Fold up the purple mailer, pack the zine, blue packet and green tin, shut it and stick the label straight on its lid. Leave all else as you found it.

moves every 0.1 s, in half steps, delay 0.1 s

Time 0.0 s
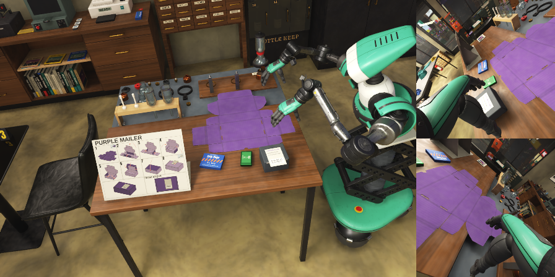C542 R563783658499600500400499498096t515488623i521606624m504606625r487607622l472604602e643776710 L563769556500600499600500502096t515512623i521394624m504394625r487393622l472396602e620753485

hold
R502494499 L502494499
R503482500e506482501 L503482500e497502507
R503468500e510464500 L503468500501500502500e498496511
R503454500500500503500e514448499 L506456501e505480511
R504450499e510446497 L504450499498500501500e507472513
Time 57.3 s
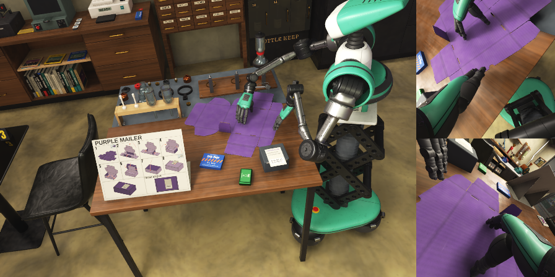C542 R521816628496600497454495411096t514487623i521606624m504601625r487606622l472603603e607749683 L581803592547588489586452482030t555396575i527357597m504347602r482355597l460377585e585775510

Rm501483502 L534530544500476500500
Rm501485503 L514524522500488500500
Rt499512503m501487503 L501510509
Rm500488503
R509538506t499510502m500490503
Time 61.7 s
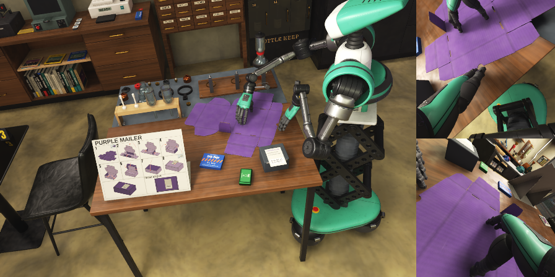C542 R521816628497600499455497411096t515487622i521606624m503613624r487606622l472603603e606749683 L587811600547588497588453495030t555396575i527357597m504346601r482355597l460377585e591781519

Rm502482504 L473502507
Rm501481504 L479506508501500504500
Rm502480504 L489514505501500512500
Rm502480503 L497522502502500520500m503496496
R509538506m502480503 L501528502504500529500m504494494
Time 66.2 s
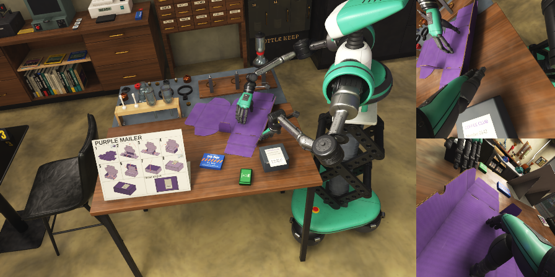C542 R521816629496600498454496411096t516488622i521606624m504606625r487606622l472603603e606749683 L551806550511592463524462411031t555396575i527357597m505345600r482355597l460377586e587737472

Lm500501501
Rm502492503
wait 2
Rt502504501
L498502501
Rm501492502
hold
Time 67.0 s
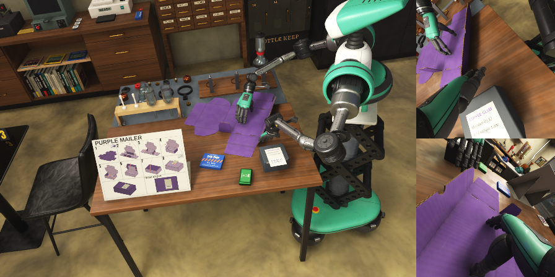C542 R521816629496600497454496411096t516488622i521606624m504606625r487606622l472603603e606749683 L549807546507593464518463409030t555396575i527357597m505346602r482355597l460377585e588734471

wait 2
Rm501493502
L492498503497500500500
L474486511492498499500
L455474523488494497500
L445470530485490496500
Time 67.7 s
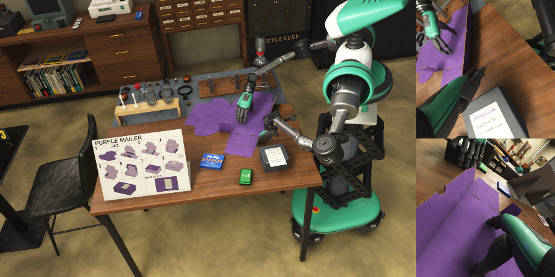C542 R521816629496600498454496411096t516488622i521606624m504606625r487606622l472603603e606749683 L547805547508591461518460410030t555396575i527357597m505346602r483355597l460377585e587737473

L447472536482490496500
Rt503504501 L453474544479488495500
Rm502494503 L459476552479486495500
L466478559479486495500r498499499
L474482563478486494500r499500500
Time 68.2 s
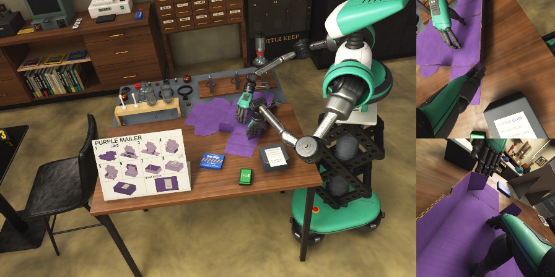C542 R521816629496600498454496411096t516488622i521606624m504606625r487606622l472603603e606749683 L536797558518583447526444421029t555396575i527357597m505347603r483355597l460377585e574753490

L489486564478486494500m499499498e449510586
L505490565480486492500e454492573
L522496558485488493500e461482552
L536502550491488494500i501497497e472480533
Rm501494502 L548510537495486496500e481480511
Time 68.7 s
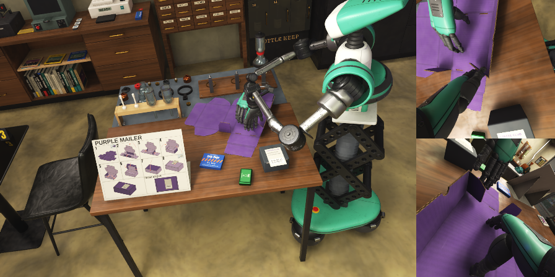C542 R521816629496600498454496411096t516488622i521606624m504606626r487606622l472603603e607749683 L538793573529571437531430435029t555396575i526358598m504347602r482355598l460377585e562754510

L554514523499488498500i502498498e490484497
L557520511500490497500i502498497e503498488
L551524505502494499500i502499498
L530518501i502500500
L502504499
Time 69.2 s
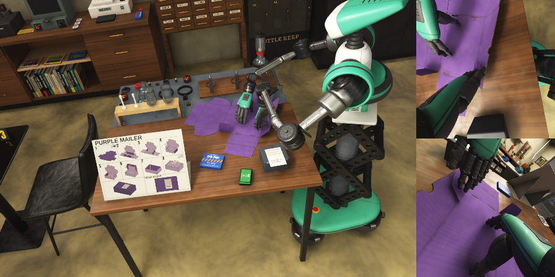C542 R521816629496600498454496411096t516488622i521606624m504606625r487606622l472603603e606749683 L552798577535571439536429439030t555396575i525356597m504347601r482355598l460377585e560752510

L467486495500504497500i503500499
L441470486500510497500i502500498
L435454478500512500500e480454490
L445442471503512500500e482446478
Rm501495502 L452432468507512503500i499498498
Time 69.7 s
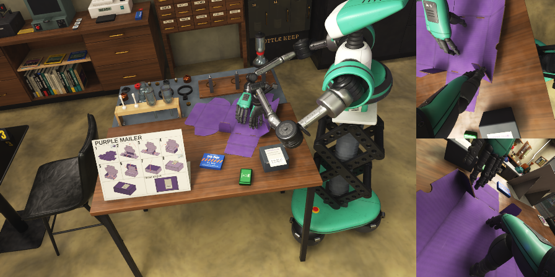C542 R521816629496600498454496411096t516488622i521606624m504606625r487606622l472603603e606749683 L542790573532571437532429437029t555396575i528357598m504347601r482355598l460377585e558747509

L461438474512516503500
L466468500528522505500
L469500525541530505500i500499498
L468516535549534507500
L468520538551534505500i500501500
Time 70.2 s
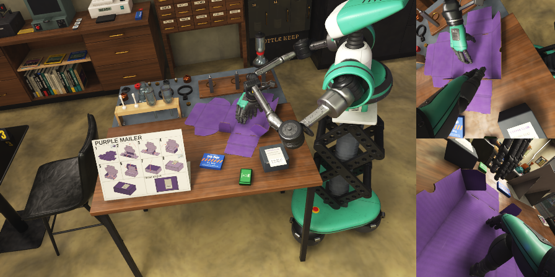C542 R521816629496600498454496411096t516488622i521606624m504606625r487606622l472603603e606749683 L533782573517585451520448417030t555396575i527356596m504347601r482355598l460377585e559741502

L467522536551534505500i500501501
L470522537552534507500
L468522535550534508500
L469522532546530506500
Rm501495502 L478516521530518503500
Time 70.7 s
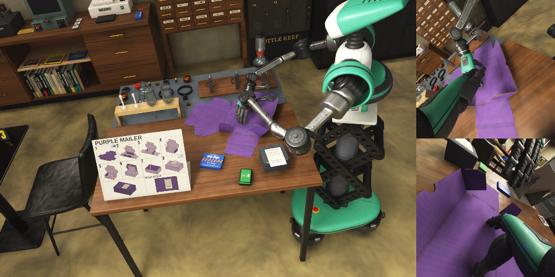C542 R521816629496600498454496411096t516488622i521606624m504606625r487606622l472603603e606749683 L525787584501600491492491401030t555396575i527356596m504347601r482355598l460377585e564745496

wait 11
Rm500496502
hold
hold
hold
Rm501496502
hold
hold
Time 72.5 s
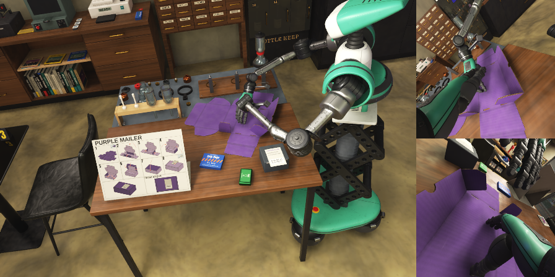C542 R521816629496600498454496411096t516488622i521606624m504606625r487606622l472603603e606749683 L523788586500600500487500401030t555396575i527356596m504347601r482355598l460377585e566747496

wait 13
Rm502496502
hold
Lt504502501i500502503m500500501
Lt519519511i498510511m500506507r501502502
Lt521547530i496521519m500522517r502511510l502503504
Lt499575543i495529522m500530519r504523518l505507508
Rm501497502 Lt456589539i496527516m500538515r504530519l509513513
Lt446570521r503520511l509514512
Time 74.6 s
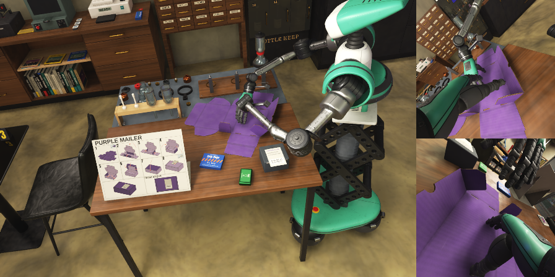C542 R521816629496600498454496411096t516488622i521606624m504606625r487606622l472603603e606749683 L523788586500600500487500401063t571455612i522382618m504373620r485372612l464382591e566747496

Lt458537505i499508504m500515503r502515506
Lt482519497l503505504
Lt490508497l502502502
R510536503 Lt494505498r500502501l501501501
R510506503
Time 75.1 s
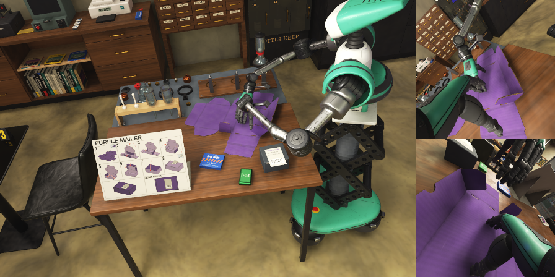C542 R521816629496600498454496411096t516488622i521606624m504606625r487606622l472603603e606749683 L523788586500600500487500401096t517512623i521394624m504394625r488392621l472395602e566747496

R508460501
R508422514t500500501
R509400533t498497500m500500499
R516414557503500498500t497497500m499502498e519454543
R518430573506500495500
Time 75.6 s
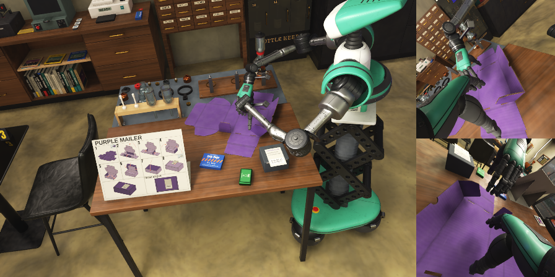C542 R524801634499600500455499411096t517489623i521606624m505604626r487606622l472603603e608744689 L523788586500600500487500401096t515512623i521394624m504394625r487393622l472396602e566747496

R513454589514500492500m499502499
R508472600520500490500
R504482605525502490500 L496504518500502500500
R505484607525502490500 L493508545500504500500
R507484606526502489500e499468508 L491510563500504500500
